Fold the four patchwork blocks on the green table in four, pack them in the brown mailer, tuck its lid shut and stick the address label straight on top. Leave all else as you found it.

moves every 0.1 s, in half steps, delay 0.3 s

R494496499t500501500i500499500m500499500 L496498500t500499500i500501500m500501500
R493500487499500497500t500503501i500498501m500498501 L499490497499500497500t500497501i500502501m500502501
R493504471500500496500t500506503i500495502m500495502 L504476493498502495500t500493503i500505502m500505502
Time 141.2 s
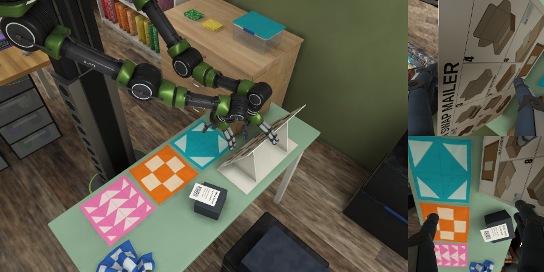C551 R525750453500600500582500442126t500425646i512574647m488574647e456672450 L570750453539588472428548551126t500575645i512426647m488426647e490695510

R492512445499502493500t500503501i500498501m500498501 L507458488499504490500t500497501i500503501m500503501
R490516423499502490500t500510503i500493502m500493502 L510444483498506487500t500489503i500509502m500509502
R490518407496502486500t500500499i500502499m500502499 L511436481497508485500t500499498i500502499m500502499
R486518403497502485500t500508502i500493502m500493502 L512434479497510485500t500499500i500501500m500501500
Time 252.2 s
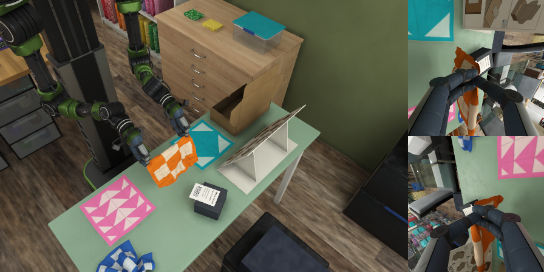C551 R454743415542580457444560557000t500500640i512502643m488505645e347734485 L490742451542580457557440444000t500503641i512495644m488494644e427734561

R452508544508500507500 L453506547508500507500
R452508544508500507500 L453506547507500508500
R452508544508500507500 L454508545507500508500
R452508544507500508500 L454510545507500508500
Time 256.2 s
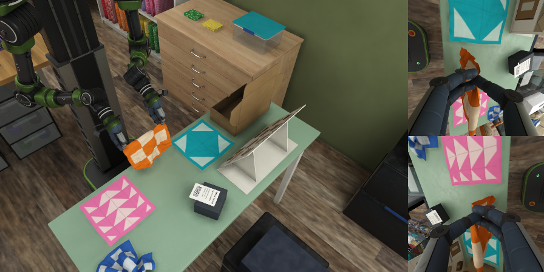C551 R425755441528592471436540565000t500500640i512502643m488505644e318729494 L461755477529591471565459436000t500503641i512495644m488494644e423731588

R506530490503500502500 L503532490503502504500
R511528484503500502500 L510530487503502504500
R518526480503500504500 L514528483503500504500
R522526478503500504500 L521526479503500502500
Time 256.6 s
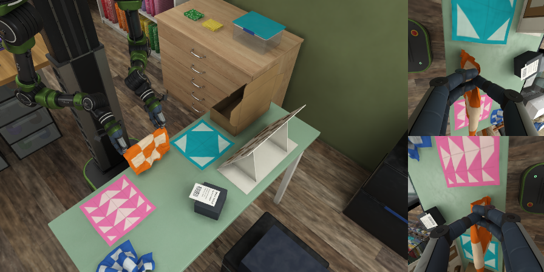C551 R424760440526593473435537566000t500500640i512502643m488505644e318729495 L461761476526593473566462435000t500503641i512495644m488494644e423731587

R525524475503500504500 L523526476503500502500
R528524474503500504500 L525524475503500502500
R528524474503500502500 L528524474503500504500
R528524474503500502500 L529524473503500504500
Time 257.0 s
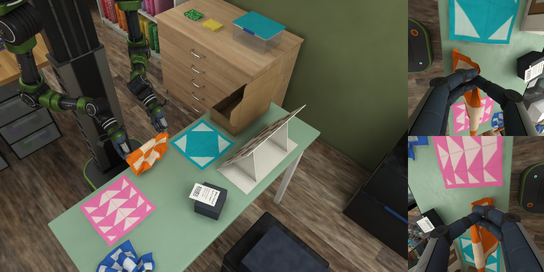C551 R427765436524594475434535567000t500500640i512502643m488505644e322730495 L463765473525594475566465434000t500503641i512495644m488494644e422732584

R528524474503500502500 L531524474503500504500
R527522476503500502500 L528524474503500502500
R524524477503500504500 L527524476503500502500
R522524478 L524522477
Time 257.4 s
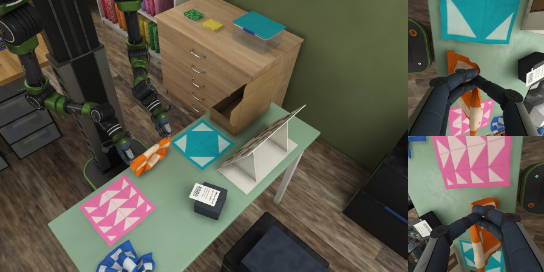C551 R432769432523595477434533568000t500500640i512502643m488505644e329732493 L468769469523594476567467433000t500503641i512495644m488494644e422733578

R522524478 L524522477501500503500
R522522478502500501500 L523522479502500501500
R522522478503500502500 L522524478503500502500
R522522478 L522524478
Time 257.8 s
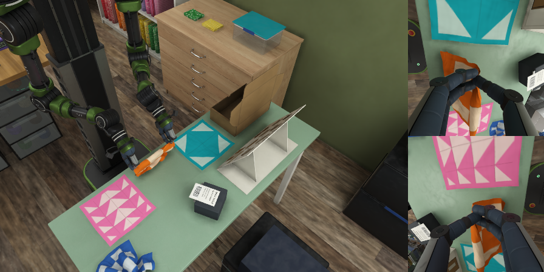C551 R436773428521595478433530568000t500500640i512502643m488505644e335733491 L472773465522595478567469433000t500503641i512495644m488494644e423734572

R522524478 L523522476503500504500
R522524478501500503500 L524522477
R522524478503500504500 L524522477
R521520479 L522522480502500501500
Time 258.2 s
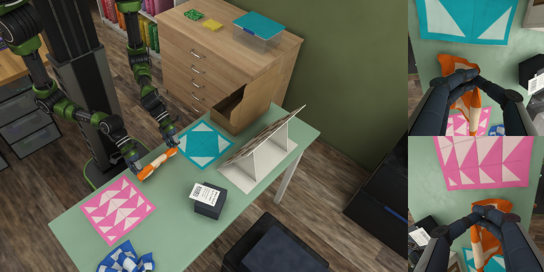C551 R440777425520596480433529568000t500500640i512502643m488505644e340734489 L476777461521596479568471432000t500503641i512495644m488494644e425734567

R518518480 L520518481502500501500
R516514484 L518516485
R511512488502500501500 L514512487502500501500
R508506493
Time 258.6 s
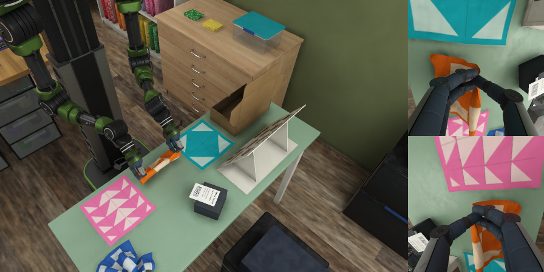C551 R443781421518596481433527569000t500500640i512502643m488505644e345734486 L480781457519596480568473432000t500503641i512495644m488494644e426734562

hold
R500500500
hold
hold
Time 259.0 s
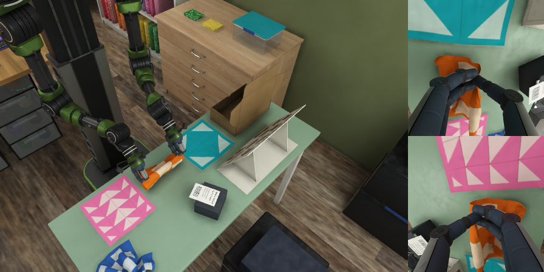C551 R445783419518597481432526569000t500500640i512502643m488505644e348734485 L482783455519596481568474432000t500503641i512495644m488494644e428734558

R502502497 L504500497
R507504492 L508502493
R515506485 L514506487
R518508480 L518508485
R523508476 L520510481
R523510476 L521508482
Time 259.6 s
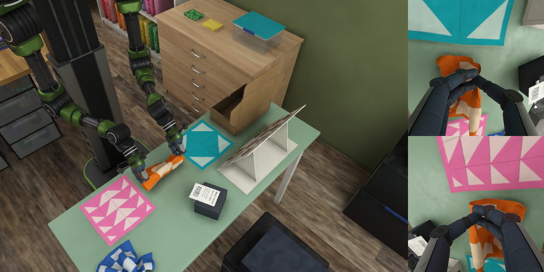C551 R446783418518597482432526569000t500500640i512502643m488505644e349734484 L482783455519596481568474432000t500503641i512495644m488494644e428734557

R524508477 L522506480
R524506477 L522506480
R524506477 L522506480
R525504475 L523504479
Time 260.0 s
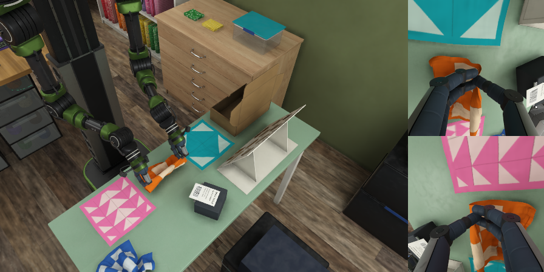C551 R449785415518597482432526569000t500500640i512502643m488505644e353734482 L486785452519597481568474432000t500503641i512495644m488494644e430734554

R524504474 L522502480
R524500474 L523502479
R523500476 L523500479
R524500477 L522502480
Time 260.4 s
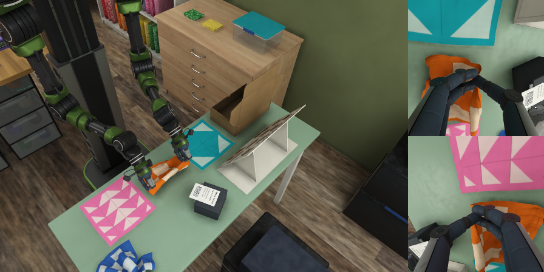C551 R453786411518597482432526569000t500500640i512502643m488505644e358733479 L489786448519596481568474432000t500503641i512495644m488494644e432733550

R523500479 L521500479
R522500478 L519500483
R517500482 L516498484
R515498485 L513498489
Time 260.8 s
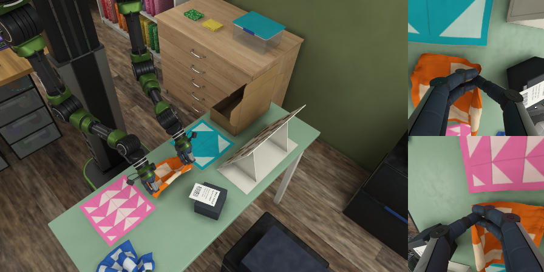C551 R457786407518597482432526569000t500500640i512502643m488505644e362733476 L493786445519596481568474432000t500503641i512495644m488494644e434732545

hold
hold
L500498500
hold
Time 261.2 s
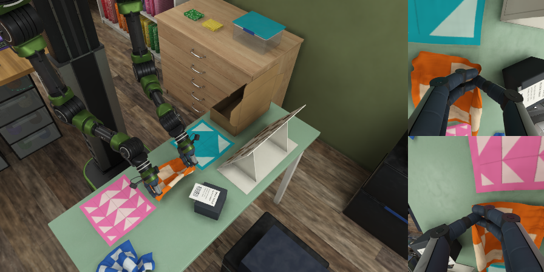C551 R461787404518597482432526569000t500500640i512502643m488505644e366732473 L496787442519597481568474432000t500503641i512495644m488494644e436731542

hold
R498504503 L499506502500502500500
R496512507 L500512504
R492520514502502501500 L500520504501506503500
R489526519502504501500 L499524506501506503500
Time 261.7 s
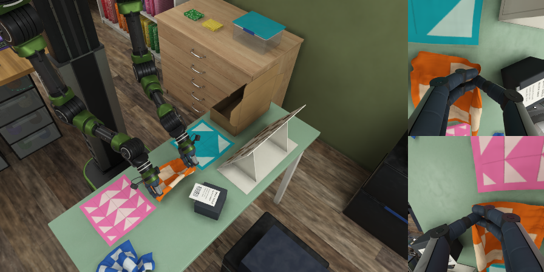C551 R461787403518597482432526569000t500500640i512502643m488505644e367731473 L497787441519596481568474432000t500503641i512495644m488494644e436731541

R487524523503506504500 L498522508503508504500
R486520524503506504500 L499520511
R484514525 L495514513503506502500
R482512529503504502500 L490512517503504502500
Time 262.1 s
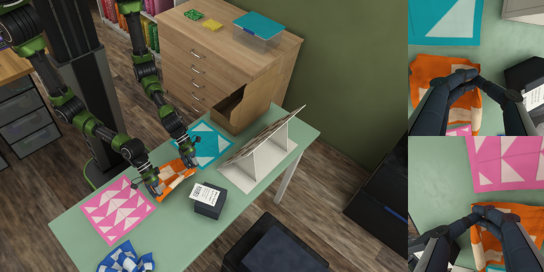C551 R460790405517597482433525570000t500500640i512502643m488505644e366732473 L497790442517597481566475430000t500503641i512495644m488494644e437731542

R478508531505504503500 L486508522504502505500
R477506533 L484506525504502505500
R475506532504502505500 L481506526504502505500
R475506532504502505500 L479506529505502503500
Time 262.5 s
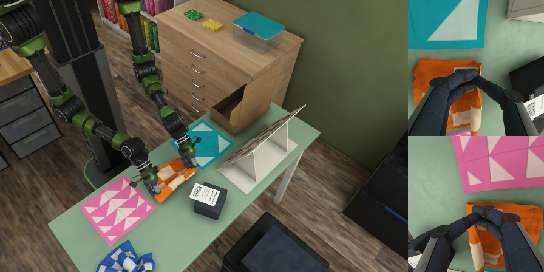C551 R458792409515597483435523572000t500500640i512502643m488505644e364732475 L496793444515597483565477427000t500503641i512495644m488494644e436731542

R477506533504502505500 L479506529505502503500
R477508533504504505500 L480506528505502503500
R477508533504502505500 L481508526504502505500
R476508530504502505500 L482508524504500505500
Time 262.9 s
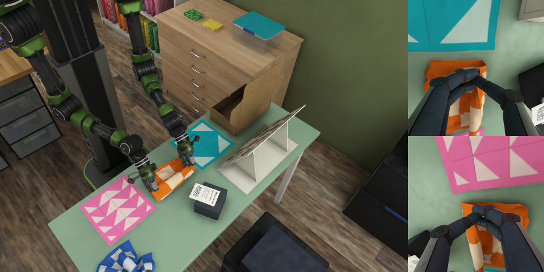C551 R454794414513598485435520574000t500500640i512502643m488505644e361733477 L493794448513598485565480426000t500503641i512495644m488494644e435732545

R476510530505502503500 L483508522504500505500
R476510530505502503500 L483510522
R478512531505502503500 L482512524505502503500
R478512531504502505500 L482512524505502503500
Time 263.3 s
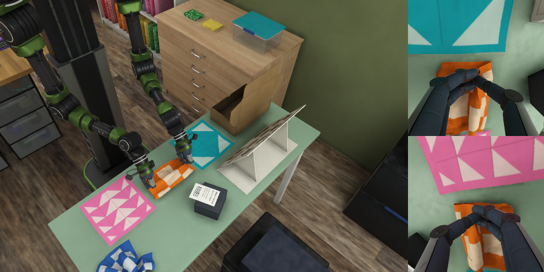C551 R451795419510599487436516575000t500500640i512502643m488505644e358733479 L490795452511599487564483425000t500503641i512495644m488494644e433733548

R479512529 L484510521504502505500
R481510526503500504500 L485508519504502505500
R484510521503500502500 L487508516
R486508517503500502500 L489506515
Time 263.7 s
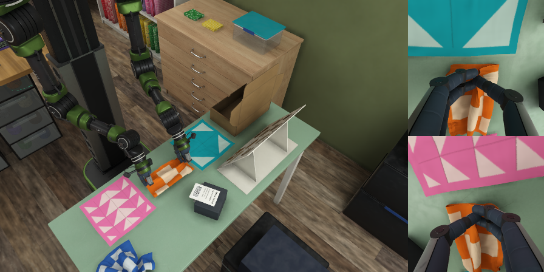C551 R447797424508599490436513576000t500500640i512502643m488505644e355734481 L487797456509599490564487425000t500503641i512495644m488494644e432733551

hold
hold
hold
hold
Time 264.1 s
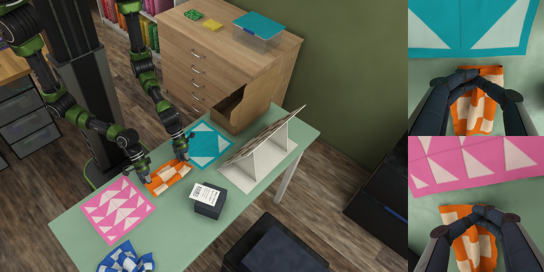C551 R445799427507599491436511576000t500500640i512502643m488505644e353734482 L485799458507599491564489424000t500503641i512495644m488494644e431733552

R498504503503500502500 L495504504503500502500
R498508503506500506500 L493508508506500506500
R495512504508498507500 L490512510510498508500
R495512504510498508500 L490514510510498508500
R495514504510498508500 L489514512510498508500
R497512505510498508500 L489514512510498508500
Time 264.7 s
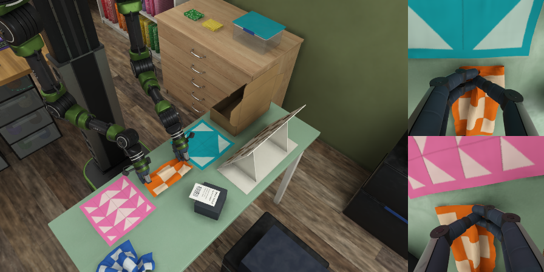C551 R444800427506600493436509577000t500500640i512502643m488505644e353734482 L485799459506600493564491424000t500503641i512495644m488494644e431734552

R497510505
R498504503
L498500503
hold
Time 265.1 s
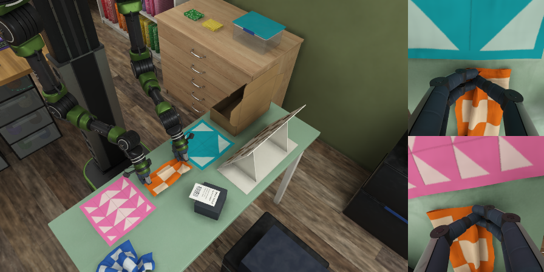C551 R444802428501600498435502576000t500500640i512502643m488505644e355734481 L483802460502600498565497424000t500503641i512495644m488494644e432733551

hold
R496500503t500518489m500482491 L498500503i500516492
R495500504t500510494i500492496m500489494 L495500504t500488493i500510495m500511495
R494500506t500496502i500504501m500501500 L494498506t500502501i500499500m500501500
R494498506t500487505i500511503m500508502 L494498506t500512504i500491503m500492503
R493498508t500482505i500514503m500512502 L493498508t500515504i500488503m500489502
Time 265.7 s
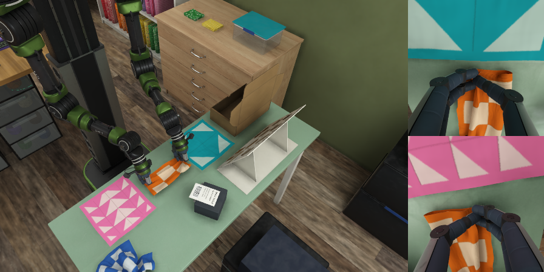C551 R444802428500600499435501576000t500500640i512502643m488505644e356734481 L483802461500600500566499424000t500503641i512495644m488494644e432733551

R493498508t500484505i500512504m500510502 L493498508t500513504m500490502
R493500508t500487502i500509502m500514502 L493498508t500510502i500492501m500492501
R494500506t500491501m500511501 L494500506t500508501
R494502506t500489500i500506499m500513500 L494500506t500509500i500495500m500495500
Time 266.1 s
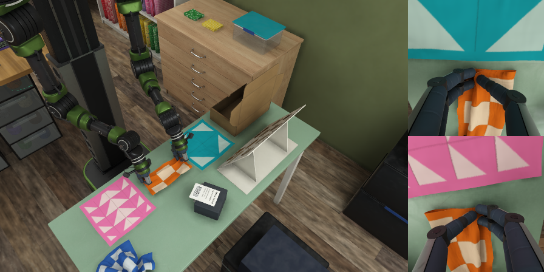C551 R443802429500600499435501576004t500490644i512510645m488510645e355734481 L482802462500600500565499424006t500512644i512489646m488489646e432733552

R494502506t500491500i500506499 L495500504t500508500
R494500506t500490500i500506500m500511500 L494500506t500509500i500495500m500495500
R494500506m500508500 L494498506t500507500
R494500506t500498500i500500501m500503500 Lt500505500
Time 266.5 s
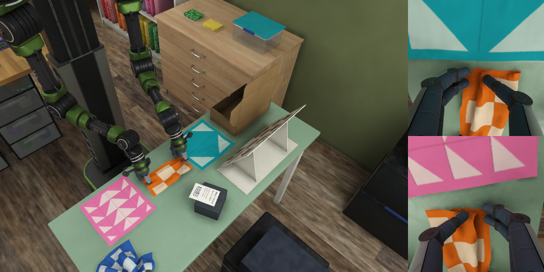C551 R442802430500600499435501576026t500478646i512519647m488522646e354734482 L481802463501600499565499424023t500521645i512481647m488481647e431734553

Rt500511498i500493499m500492499
Rt500523493i500486495m500482496 Lt500498500
Rt500531488i500479492m500475493 Lt500495500
Rt500495502i500507501m500501501 Lt500495500
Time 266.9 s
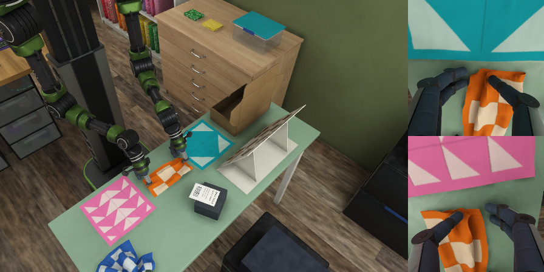C551 R441802431500600499435501576041t500469645i512523646m488531646e353734482 L481802464500600499565499424037t500530645i512476647m488477647e430734554

Rt500485506
R499494502i500516505 L499498502t500499500m500499500
R496486503t500492502m500506502 L498488503
R495474504t500494501i500504501m500504501 L495476504t500501500i500498500m500498500
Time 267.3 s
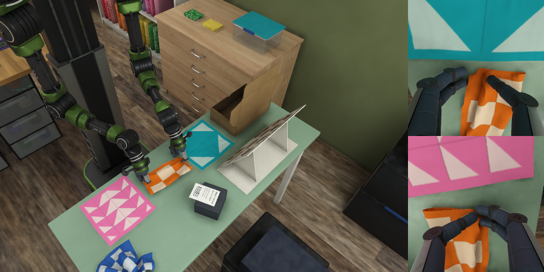C551 R441802431500600499435500576000t500493638i512509642m488512642e353734482 L481802464500600500565499424034t500527645i512476647m488476647e430734554

R494458503t500497500 L494462506
R495446502t500497500i500503500m500503500 L496452507t500502500i500497500m500498500
R494442499502498501500 L499446506500498500500t500502500
R495442493t500498500i500503500m500503500 L504442505500496500500t500503500i500497500m500497500
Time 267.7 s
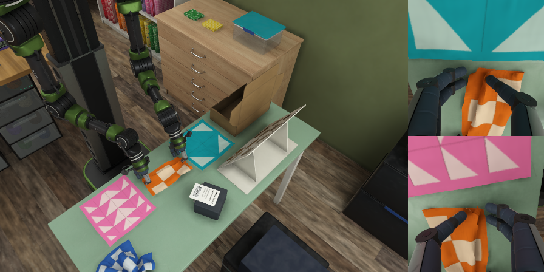C551 R441801431500600499435501576033t500475645i512524647m488524647e352734483 L480801464500600500566499424033t500526645i512476647m488475647e430734554

R495444484502496501500t500498500 L510442503500494500500
R495444472t500497500i500503500m500503500 L515444502500492500500t500503500i500497500m500497500
R494446462500496500500t500498500m500502500 L523444499500492500500
R493450455t500498500i500502500m500502500 L526448498500492500500t500502500
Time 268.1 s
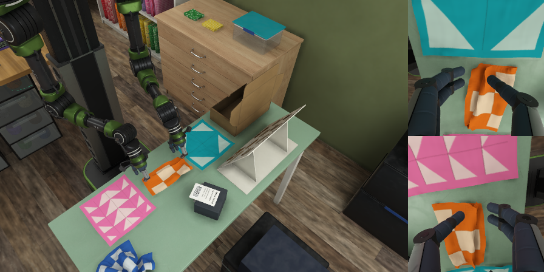C551 R440792431500600500434500576039t500472645i512527647m488527647e351734483 L480793465500600499566499425038t500528645i512473647m488473647e430734556

R494460458 L526456498
R494470465500498500500 L521466500502496501500
R496482479
R497490489 L504488500500498500500
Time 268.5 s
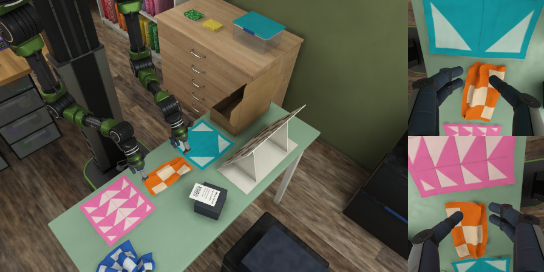C551 R440784426500600500433500574044t500469645i512530647m488530647e353734482 L483784465500600499569499428044t500531645i512470647m488470647e431734554

hold
L499498502
hold
Rt500501500i500499500m500499500 Lt500499500i500502500m500501500
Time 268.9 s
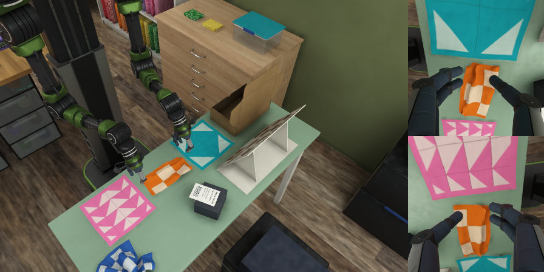C551 R439780421500600500432500574045t500468645i512530647m488530647e355734480 L486780464500600500570500429044t500532645i512470647m488470647e432733552

R508502511t500502500i500498500m500498500 L494502499t500498499i500503499m500503499
R523504524498498499500t500507499i500494499m500494499 L483504493t500494499i500505499m500506499
R534508537498496499500t500502500i500498500m500498500 L475506488t500498500i500502500m500502500
R542508544500496500500t500510497i500492498m500492498 L468508487t500492499i500507499m500506499
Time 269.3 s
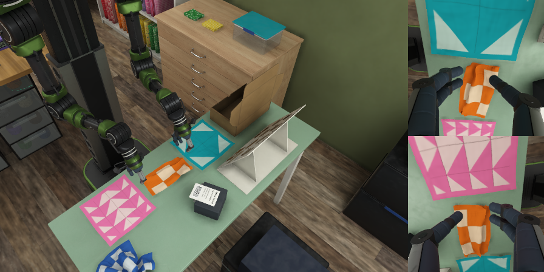C551 R439780421500600500432500574044t500469645i512530647m488530647e355734480 L486780464500600500571500429044t500531645i512470647m488471647e432733552

R544508548500496500500t500502500i500498500m500498500 L468510487t500498501i500502500m500501500
R546510549500496500500t500506499i500495499m500495499 L467510486t500494499i500505499m500506499
R538508539500496500500t500498501i500501501m500501501 L475508488t500488496i500510497m500511497
Rt500505499i500496499m500496499 Lt500501501i500499501m500499501
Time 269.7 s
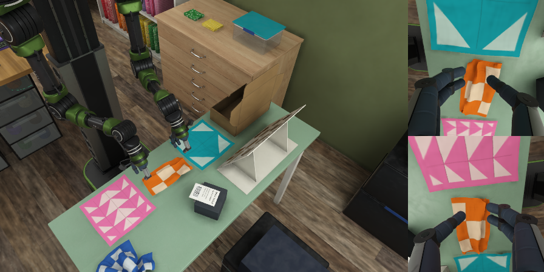C551 R444781426500600500431500573032t500476644i512524646m488524646e356734480 L483781463500600500571500429033t500525645i512476646m488476646e431733552

Rt500497501i500502501m500502501
L496498500i500494502
Rm500502501
Lm500499500
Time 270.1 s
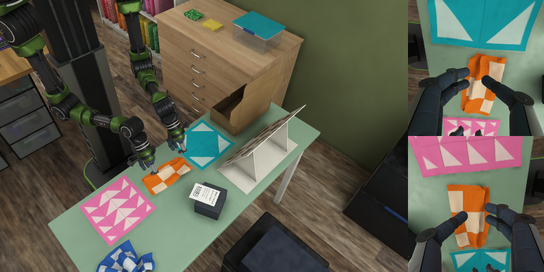C551 R450783432500600500430500571027t500478644i512522646m488522646e359733480 L479783461500600500571500429023t500520644i512480646m488480646e431733552

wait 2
B500504500
B500513500
B500526500
B500538499
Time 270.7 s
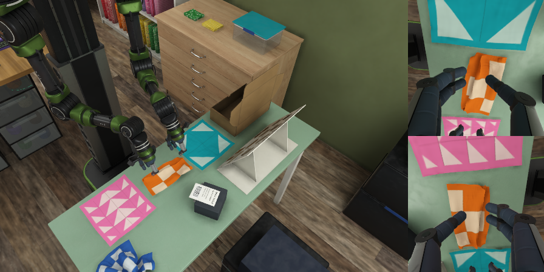C551 R450783432500600500430500571033t500475645i512524647m488524647e359733480 L479782461500600500571500429032t500525646i512476647m488476647e431733552

B500549499
B500557499
B500562500
B500563499
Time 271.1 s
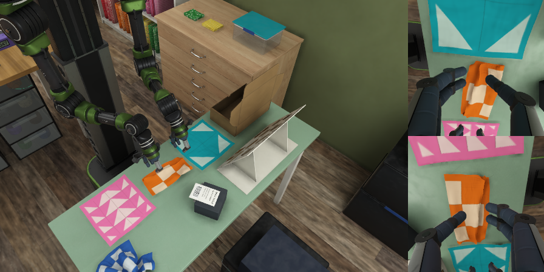C551 R456783438500600500430500571033t500475645i512524647m488524647e366733486 L485782466501600500571500429032t500525646i512476647m488476647e437733559

B500562499
B500558499
B500551500
B500542500
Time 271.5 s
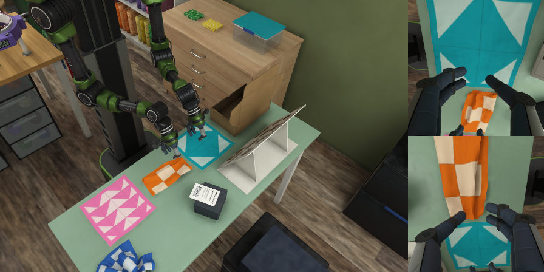C551 R475783457500600500430500571033t500475645i512524647m488524647e383733504 L503782485500600499571500429032t500525646i512476647m488476647e455733576

B500531499
B500518499
hold
hold
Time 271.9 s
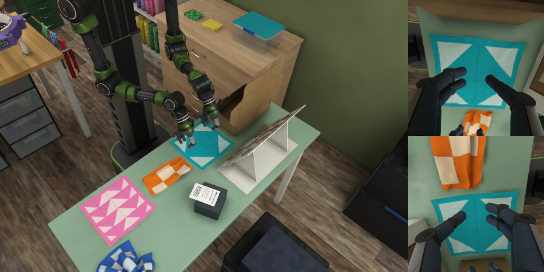C551 R491783472500600500430500571033t500475645i512524647m488524647e399733520 L519782501500600499570500429032t500525646i512476647m488476647e471733592

hold
R499498502
hold
hold
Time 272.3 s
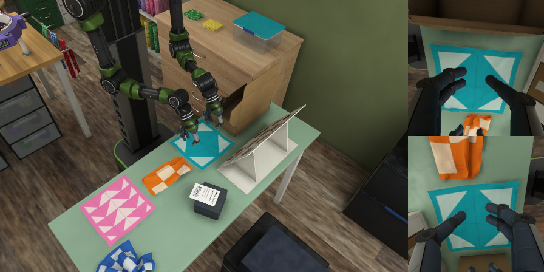C551 R493783475500600500430500572033t500475645i512524647m488524647e402733523 L522782503500600499570500429032t500525646i512476647m488476647e475733595

hold
hold
hold
R501512498 L498512499
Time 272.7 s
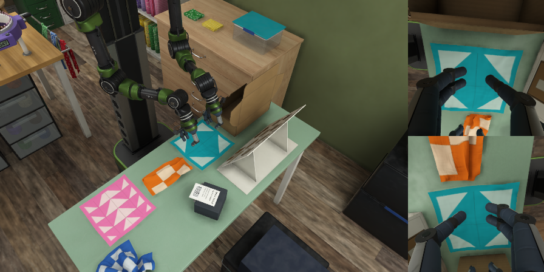C551 R493783475500600500430500572033t500475645i512524647m488524647e402733523 L522782503500600500570500429032t500525646i512476647m488476647e474733595

R504526497t500499500i500501500m500501500 L501528498t500501500i500499500m500499500
R508546498 L505548498
R508562498 L506562497
R508572498 L505572498
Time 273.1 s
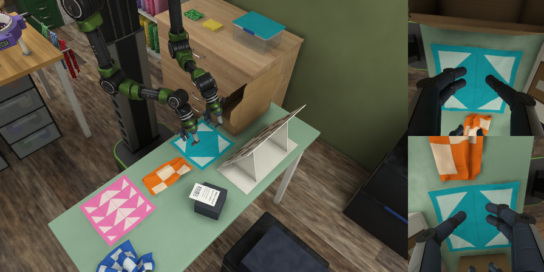C551 R493783475500600500430500572033t500475645i512524647m488524647e402733523 L522783503500600500570500429032t500525646i512476647m488476647e474733595

R504574497501498498500 L503574499
R500564500 L500564500
R499548502 L499550502500500500500
R499528502 L499530502
